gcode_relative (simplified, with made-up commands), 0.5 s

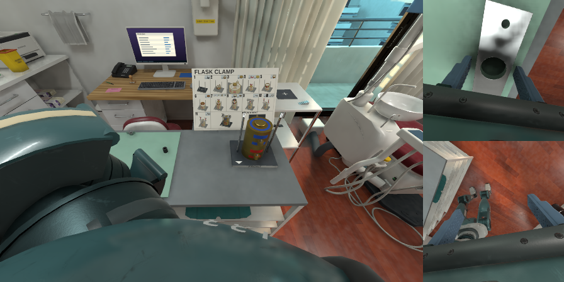R 373 -303 476, 0 0 -100, 0 -100 0, 110. L -118 712 30, 0 0 -100, -73 -68 0, 72. Base. Head 42 45. Camera 90 55 532, 52 47 -71, 67 -74 0

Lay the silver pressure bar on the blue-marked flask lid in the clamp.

T2 G91 G1 X0.0 Y0.0 Z0.0 A0.0 B0.0 C0.0 S48.4
